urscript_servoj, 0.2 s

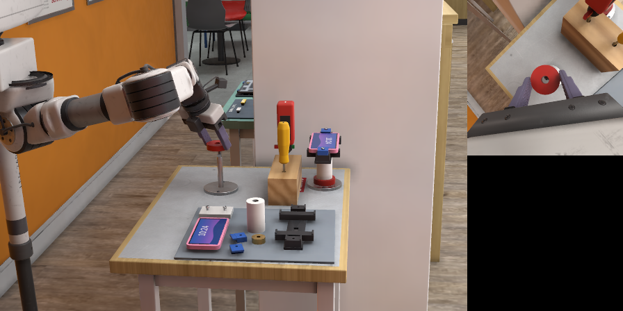R joints 31 105 -87 128 -98 61 48, 609 302 130, 28 41 -87, 83 -56 0, 55. Torso joints 631. Base. Camera 859 -1476 665, -11 95 -30, 99 11 -3
servoj([0.5453, 1.8411, -1.5121, 2.2415, -1.7045, 1.0720, 0.8340])
rq_move(128)
set_torso([0.631])
set_base([0.000, 0.000, 0.0000])

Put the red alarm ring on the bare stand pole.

servoj([0.5289, 1.8195, -1.5590, 2.2378, -1.7604, 1.0534, 0.8529])
rq_move(151)
set_base([0.000, 0.000, -0.0002])
